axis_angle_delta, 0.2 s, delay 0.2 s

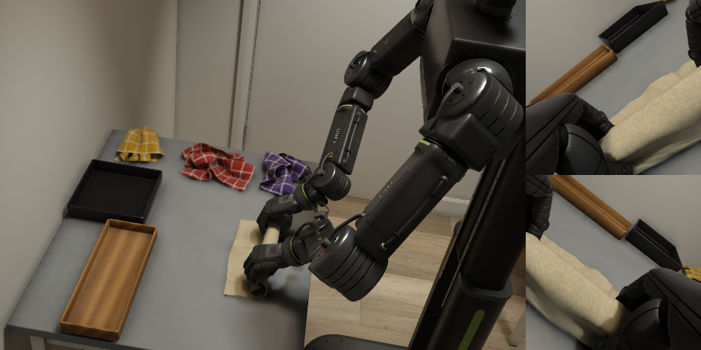R 366 -30 26, 11 12 -99, 99 1 11, 13, tips 13 24 104, 18 50 105, 3 50 105, -11 48 103, -23 47 92. L 373 95 26, 11 -12 -99, -99 0 -11, 14, tips 12 -24 104, 18 -50 105, 4 -50 105, -11 -51 103, -23 -47 92. Base. Camera 336 1093 1111, 5 -78 -63, -98 -15 11

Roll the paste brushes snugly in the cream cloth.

right position: 0.4 0.0 0.1; rotation: 0.00 1.00 0.00 16.8; gripper: 0.0; thumb: 0.0 1.3 -0.3; index: 0.0 -0.7 -0.2; middle: 0.0 -0.2 -0.1; ring: 0.0 -0.3 -0.1; little: 0.0 0.0 0.0
left position: 0.3 0.0 0.0; rotation: 0.02 1.00 0.00 16.8; gripper: 0.0; thumb: 0.2 -1.3 -0.3; index: 0.0 0.5 -0.2; middle: 0.0 0.3 -0.1; ring: 0.1 0.3 -0.1; little: 0.0 0.0 0.0
base: 0.0 0.0 0.0
